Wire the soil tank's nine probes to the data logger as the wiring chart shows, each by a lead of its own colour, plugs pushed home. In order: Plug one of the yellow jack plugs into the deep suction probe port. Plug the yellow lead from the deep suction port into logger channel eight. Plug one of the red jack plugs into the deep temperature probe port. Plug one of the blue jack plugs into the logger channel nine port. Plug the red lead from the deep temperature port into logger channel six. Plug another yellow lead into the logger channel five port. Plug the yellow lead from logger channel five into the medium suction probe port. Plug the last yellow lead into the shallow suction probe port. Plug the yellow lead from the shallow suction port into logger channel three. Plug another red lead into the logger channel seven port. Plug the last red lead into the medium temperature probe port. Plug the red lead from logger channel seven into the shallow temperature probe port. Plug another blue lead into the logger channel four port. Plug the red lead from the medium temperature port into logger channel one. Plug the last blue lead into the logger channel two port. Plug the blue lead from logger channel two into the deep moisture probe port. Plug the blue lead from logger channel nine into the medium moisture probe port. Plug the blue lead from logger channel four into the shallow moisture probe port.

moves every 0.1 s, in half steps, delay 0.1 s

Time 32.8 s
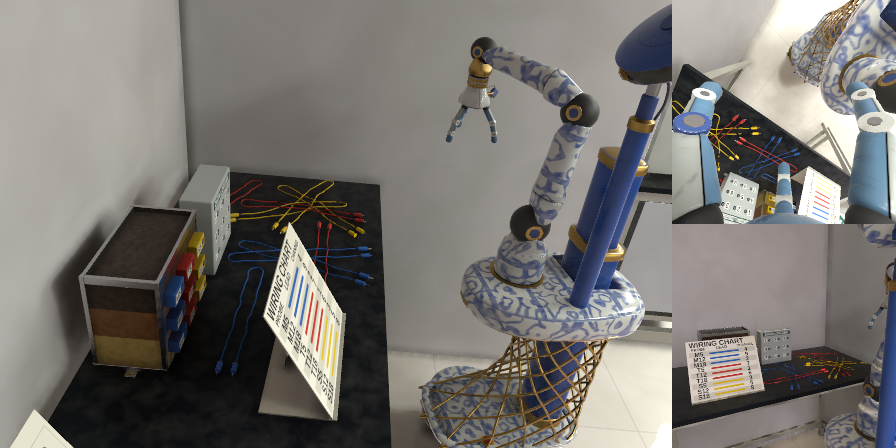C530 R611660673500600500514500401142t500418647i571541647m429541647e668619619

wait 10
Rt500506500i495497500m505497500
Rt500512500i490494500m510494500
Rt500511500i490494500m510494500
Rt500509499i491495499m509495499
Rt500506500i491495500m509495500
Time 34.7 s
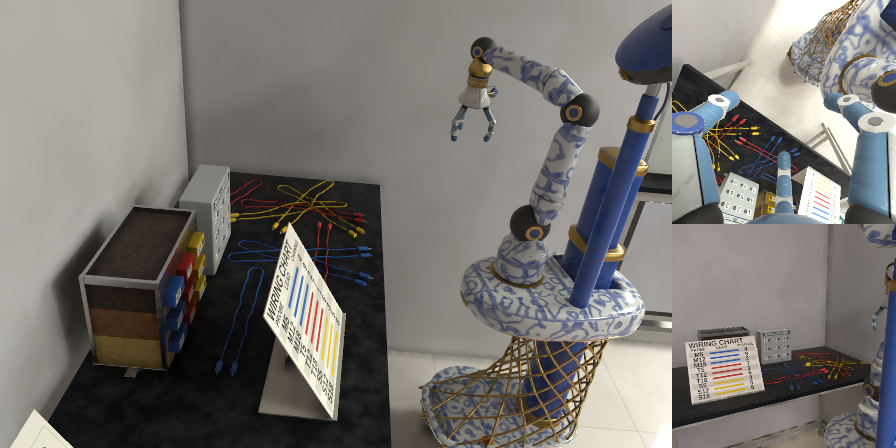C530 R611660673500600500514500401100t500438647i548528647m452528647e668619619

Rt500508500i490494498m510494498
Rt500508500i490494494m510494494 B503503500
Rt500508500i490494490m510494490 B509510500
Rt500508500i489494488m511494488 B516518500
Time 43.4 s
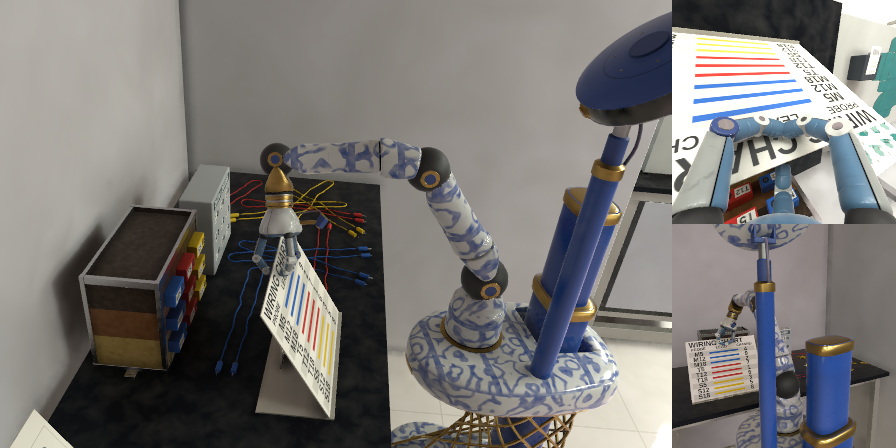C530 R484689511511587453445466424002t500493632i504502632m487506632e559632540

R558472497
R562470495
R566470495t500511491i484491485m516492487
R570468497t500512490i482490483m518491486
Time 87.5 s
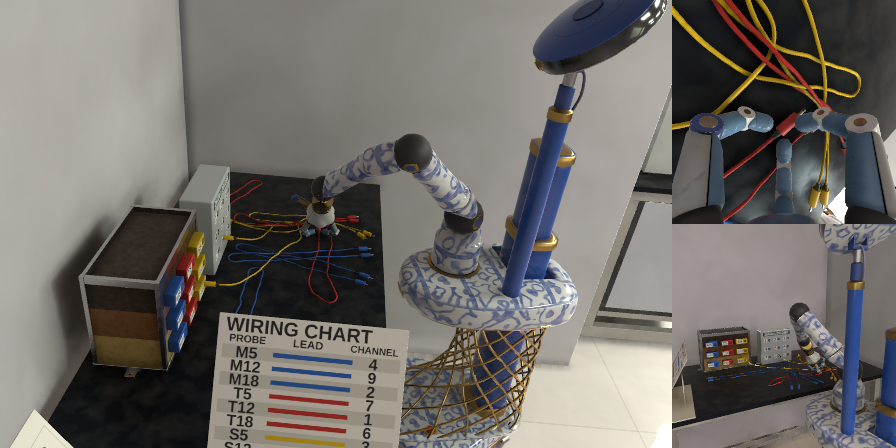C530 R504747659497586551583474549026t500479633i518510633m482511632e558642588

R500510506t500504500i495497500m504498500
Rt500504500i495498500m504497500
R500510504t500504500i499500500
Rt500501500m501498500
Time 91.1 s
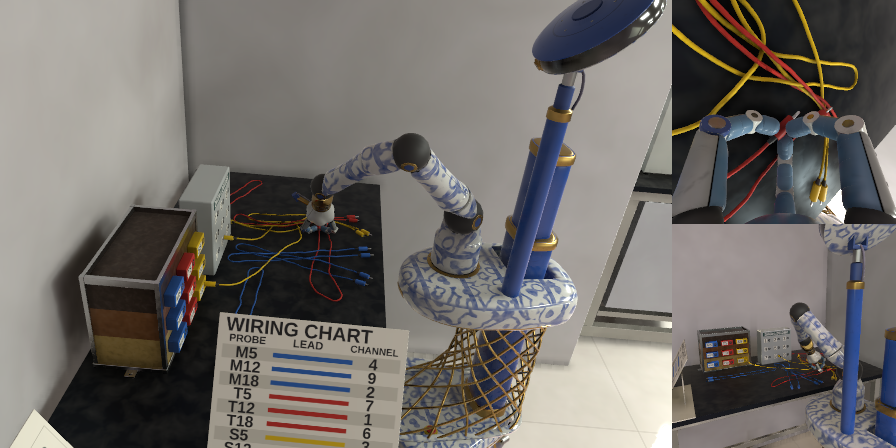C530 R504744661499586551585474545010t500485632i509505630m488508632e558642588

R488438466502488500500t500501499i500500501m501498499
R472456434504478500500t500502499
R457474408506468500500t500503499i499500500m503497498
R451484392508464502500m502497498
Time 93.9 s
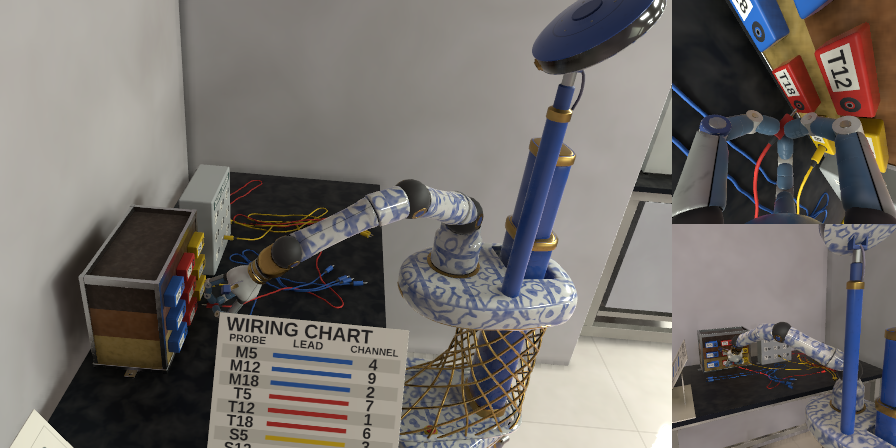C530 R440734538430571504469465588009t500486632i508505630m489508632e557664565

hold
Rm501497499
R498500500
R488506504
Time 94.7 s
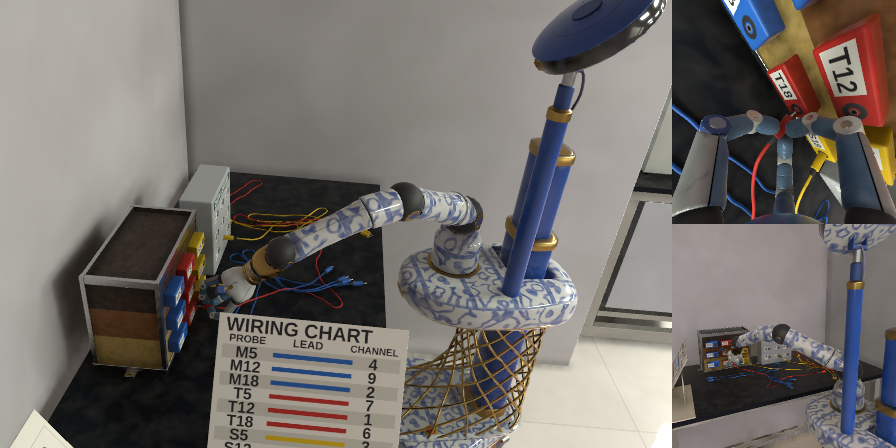C530 R436736540430572504469465588010t500486632i509505630m488508632e553667567

R494506506
R496502502
R496498498
R496496498m502497498
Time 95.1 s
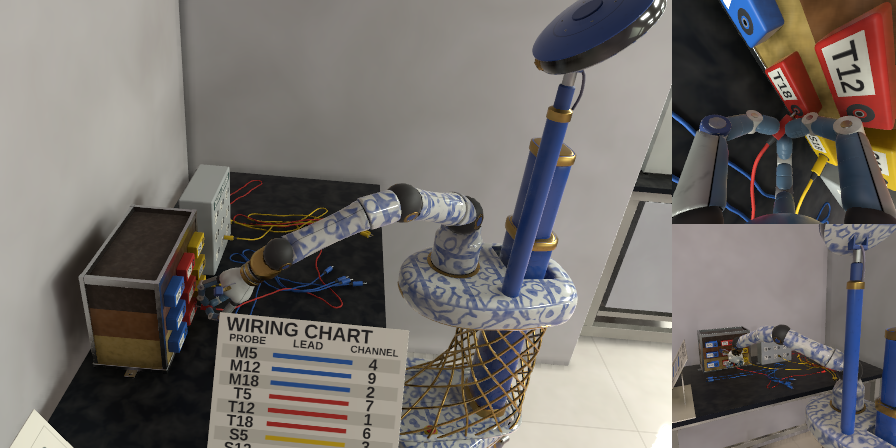C530 R436737540430572504469465588010t500486633i509505630m488508632e552668567

R496496498m503497497
Rt500503498i499499500
Ri499499499m504497497
hold
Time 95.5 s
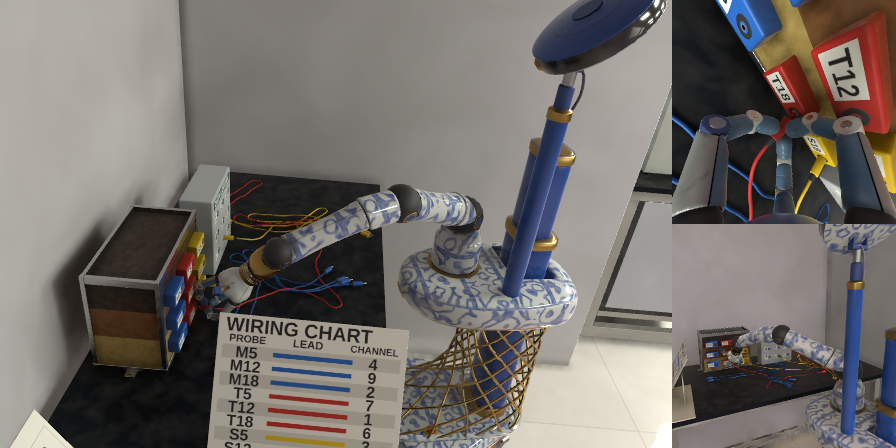C530 R435737540430572504469465588010t500486632i509505630m488507632e552668567

hold
hold
R498498500500500504500t500506496i497498498m507495495
R496498498500500508500t500509494i493496495m511493492
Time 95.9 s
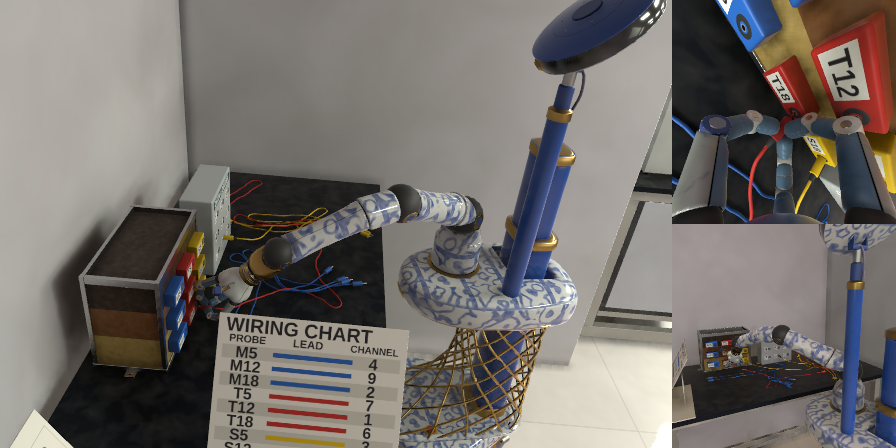C530 R435736540430571504469465588009t500486632i508505629m488508632e552668567

R496498498500500510500i493496495m511492491
R496498500500500510500t500509494i494497497
R496496498500500512500i497498500m511491491
R494496498500500512500i498499501
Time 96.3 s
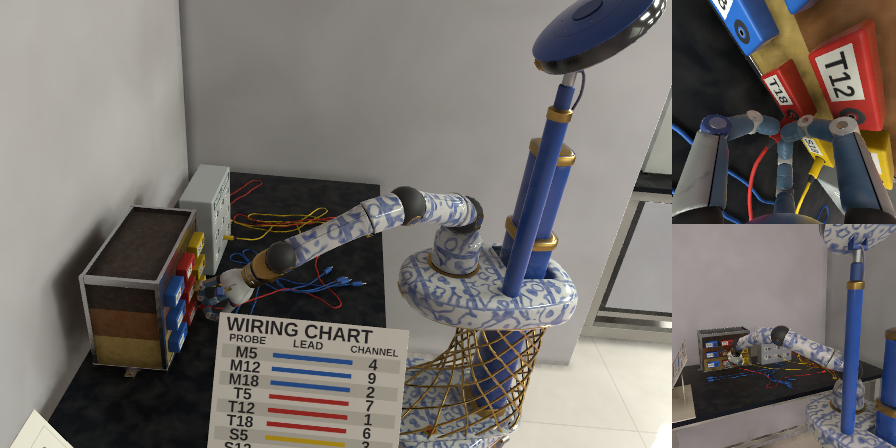C530 R434736540424565504472462588006t500486632i504503627m488508632e555669564

R494496498500500512500
R494498500500500510500
hold
Rt500510493i499500501m512490490
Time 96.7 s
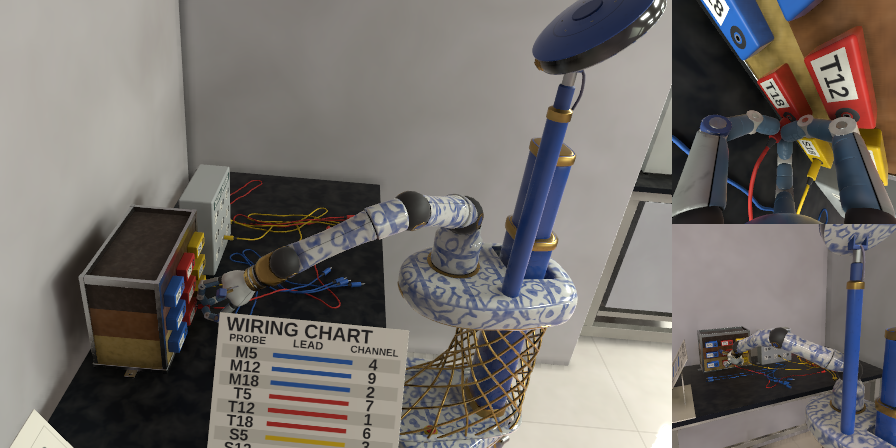C530 R434736540421561504475461588006t500486633i504503627m488508632e557670561

R498498500500500502500
hold
hold
Rt500508494m509492492
R500498500t500503498i500500501m503497497
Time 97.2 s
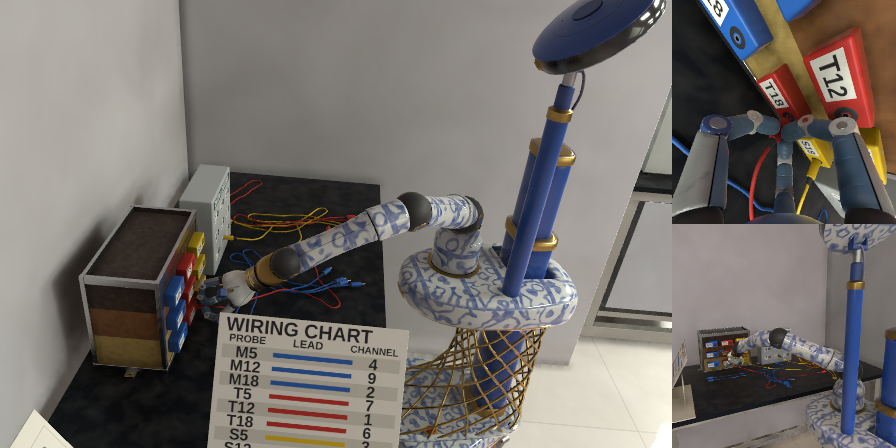C530 R434735540420560504475460588006t500486633i504503628m488508632e558670561

R500500500500500506500t500499500i501500500m499500500
R500502500500500512500t500498500i501501500m499501500
R502506500500500516500t500497500i502501500m498501500
R504506500500498518500t500497500i503502500m498501500
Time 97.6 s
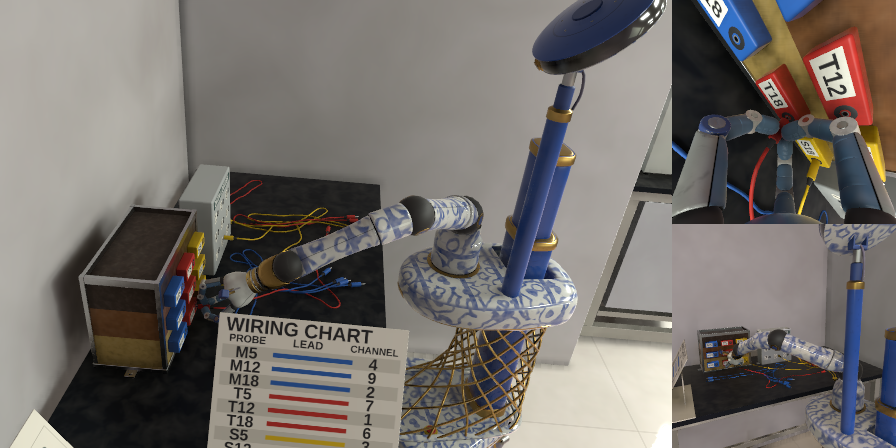C530 R433736540416554504478458588009t500484633i505504628m487509632e561673557

R504506500502498518500t500497500i504502500m497502500
R504506500502500516500
R502506498500500516500i506503503m499500500
R502504498500500518500i506503503
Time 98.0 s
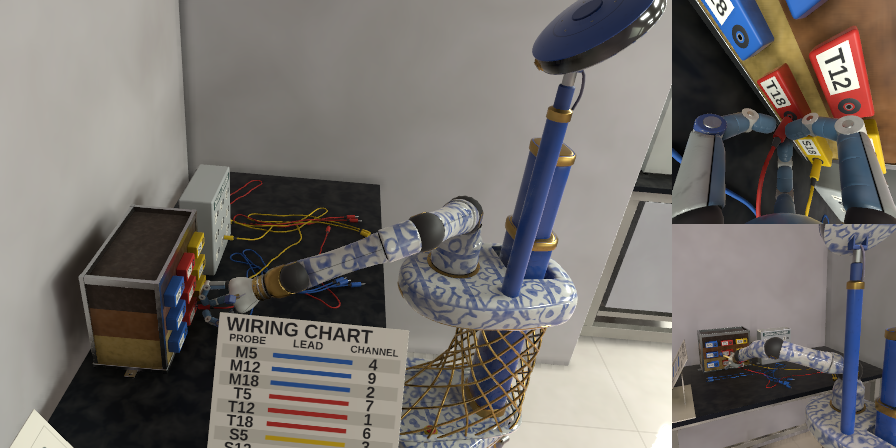C530 R434737540410544504482455588017t500481633i510506628m484511632e567680550

R504506500500500516500i505503503m500499500
R504504498500500514500i503502502
R502502500500500510500i502501502
hold
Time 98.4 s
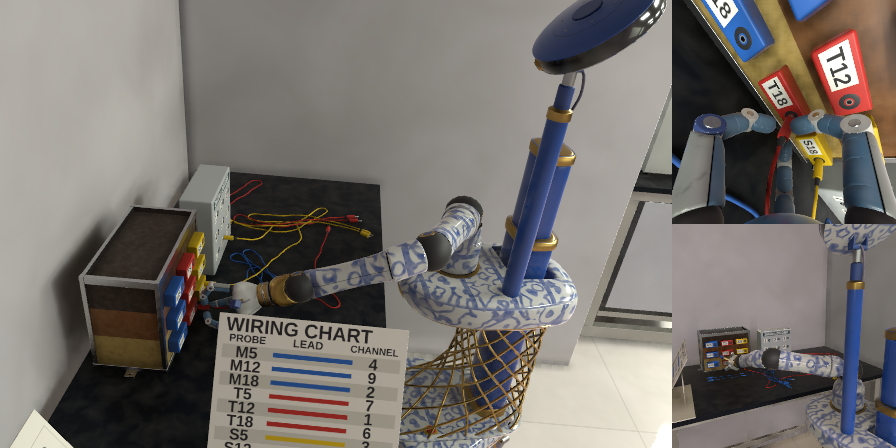C530 R434737540407535504486454588020t500481633i514509631m484510632e571688546

R500500500
Rt500503500i498499500m502498500
Rt500505500i496498500m504497500
Rt500505500
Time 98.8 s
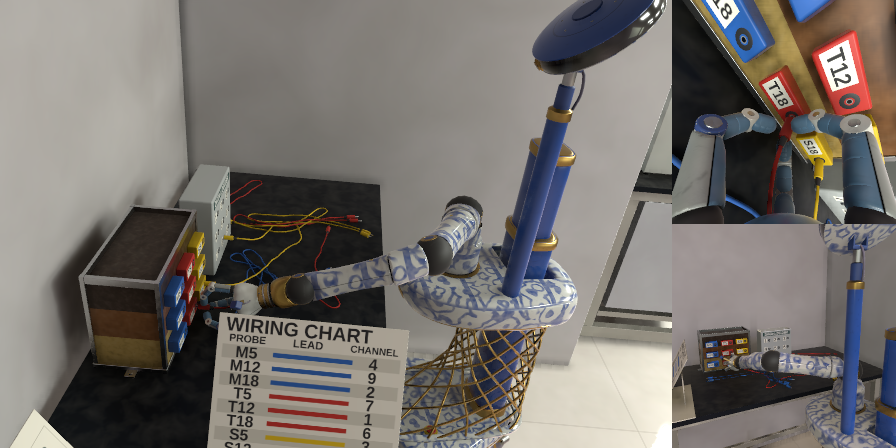C530 R434737540406534504487453587018t500483633i514508632m485509632e572690545

Rt500504500i496498500m500500501
Rt500504500i501500500m499501500
Rt500504500i501500500
Rt500504500
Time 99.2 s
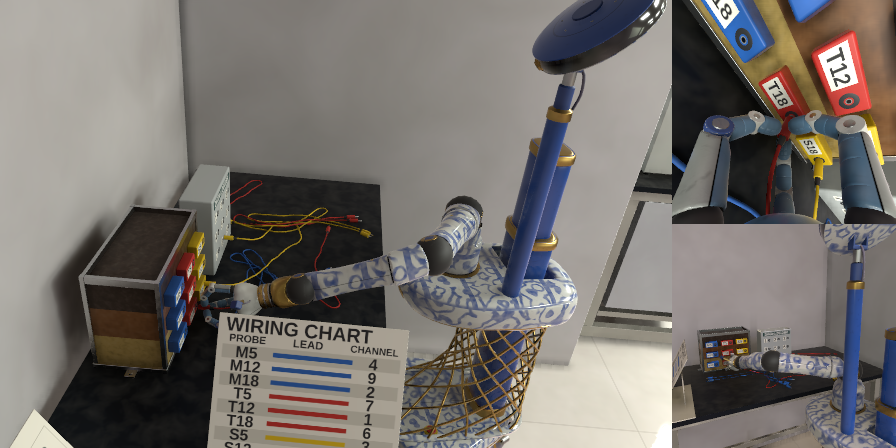C530 R434737540406534504487453587012t500489633i513507633m485509633e572691545

Rt500500499i499499500m502499499
Rt500504496i492495494m509494494
Rt500509492i485491488m516490488
R498500500t500513490i480489483m519489484
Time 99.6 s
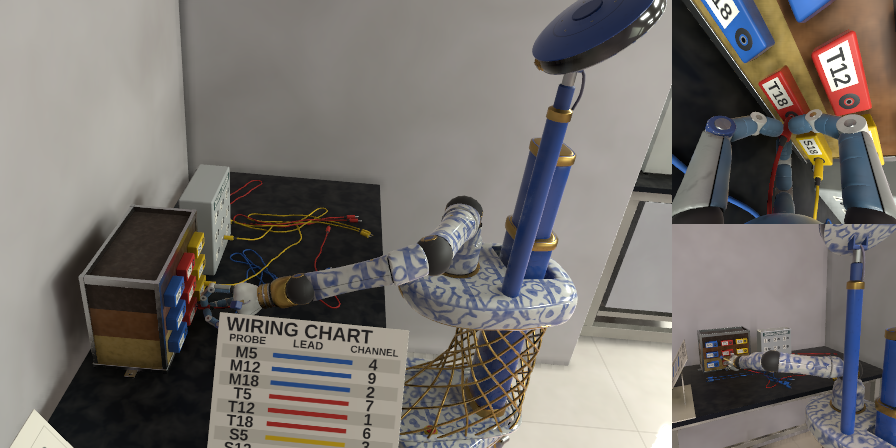C530 R434737540406534504487453587010t500490631i513507632m487507632e572691545

R492500500t500514490i478489481m520489483
R486502502t500514489i478488481m521489482
R482504502
R476504502t500514490m521489483
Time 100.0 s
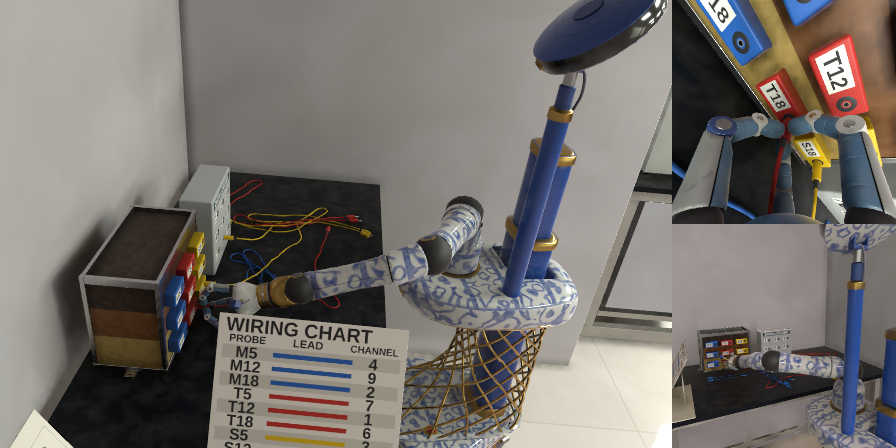C530 R433737539406534504487453587008t500492630i512507632m487507631e571691546

R472504502
R468504502
R464504504
R464504504i481488486
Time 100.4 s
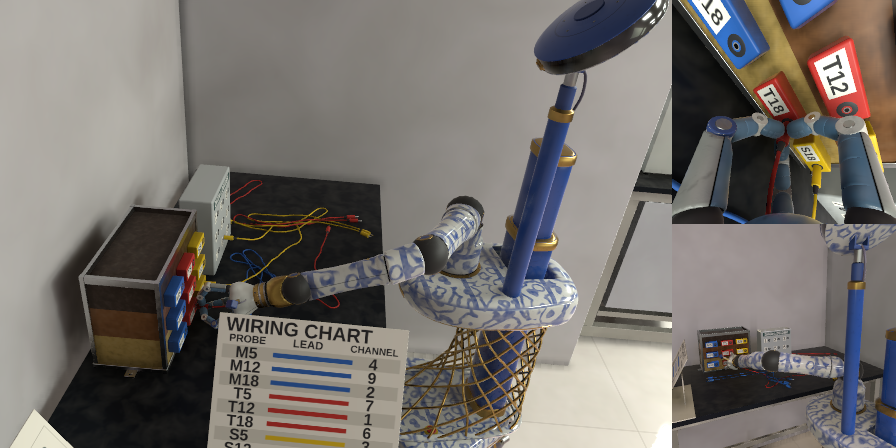C530 R431736539406534504487453588008t500491630i510507629m485505631e569691547

R474504504502500500500
R478506504i484489490m523490483
R488506504t500508493i490493496m519495489
R498506504t500497499i501499503m509501497
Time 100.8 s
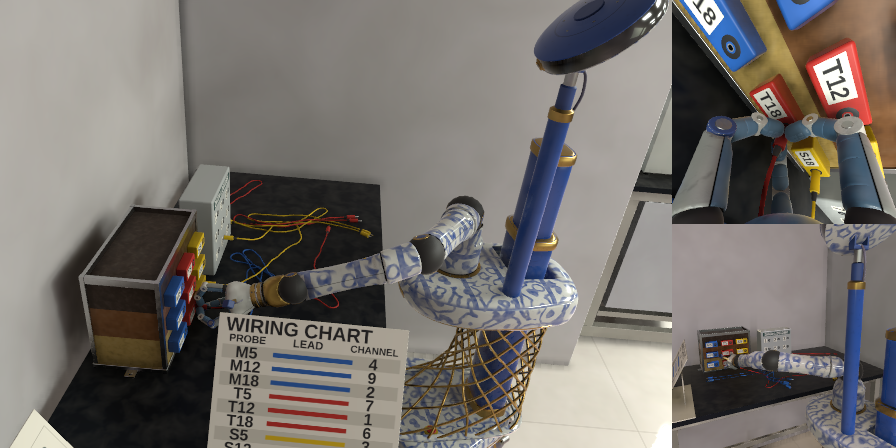C530 R430736539406534504487453587008t500491631i508506626m483503631e567692548

R504506504t500490501i509504506m500506501
R508506502t500489502i510506506m499507501
Rt500491501i510506505m496506501
R504500500t500497500i504503502m498503501
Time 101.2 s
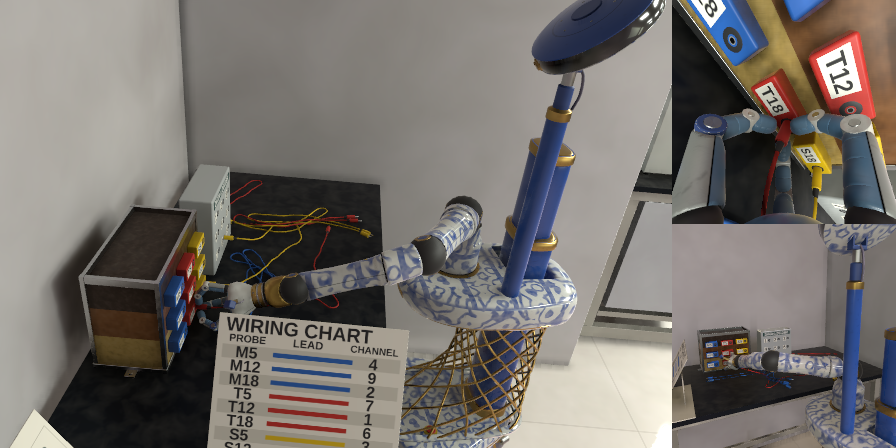C530 R431737540406534505487453587024t500479633i517510632m483509632e569692547

Ri501500501
Rt500501500
Ri499499500
hold
Rm500499500
R502500500
hold
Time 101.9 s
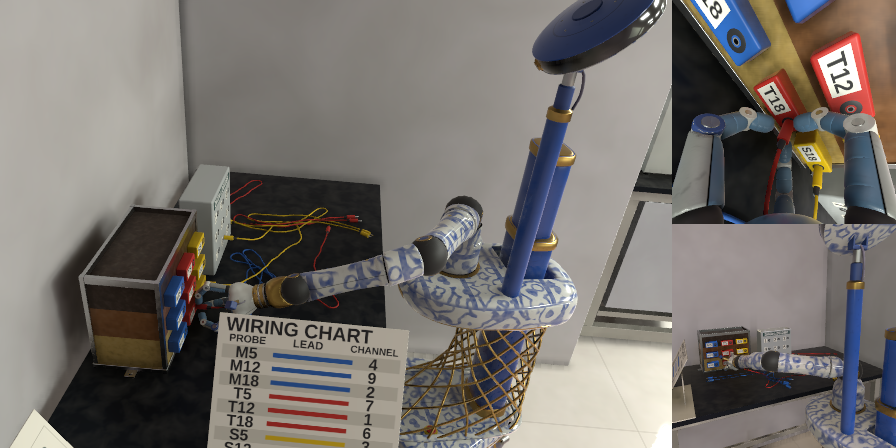C530 R431737540406534505487453587025t500480632i518510633m482510633e569692546

hold
hold
R508500504t500501500i498499499m502499499
R514500506t500504498i493496496m507497496
R510498504t500504500i495498500m504498500
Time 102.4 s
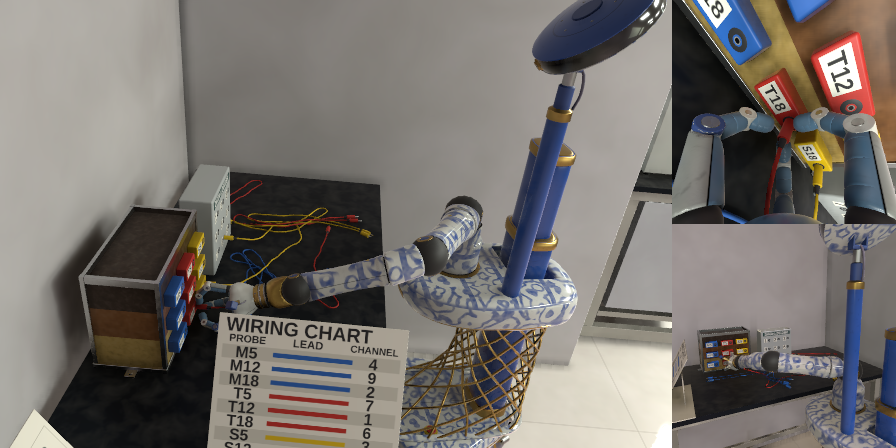C530 R432737540406534504487453587024t500480632i518510633m482510633e570691546

Rt500504501i497498501m503498501
Rt500503501i497499502m502499502
Rt500504500i499499500m504498500
Rt500504500i501500500m504498500
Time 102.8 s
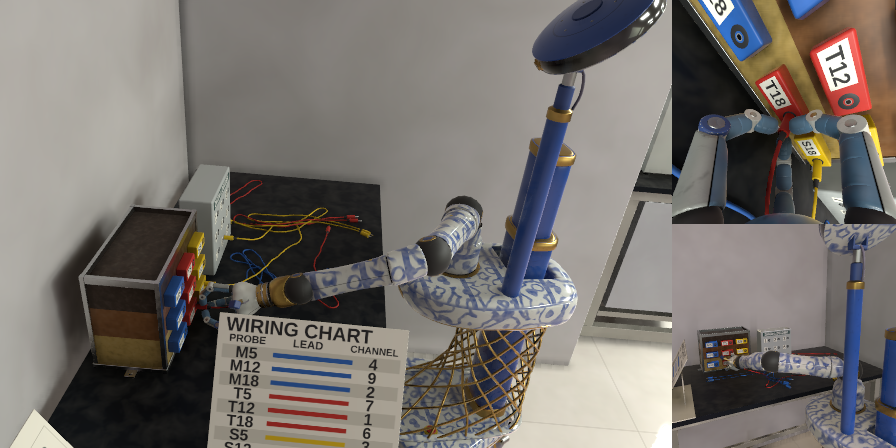C530 R433737540406534504487453587014t500485633i513507633m487507632e571691546

Rt500502500m502499500
Rt500505496i491495494m507496494
Rt500509493i485491489m513492489
Rt500509493
Rt500510492i483491487m514492488
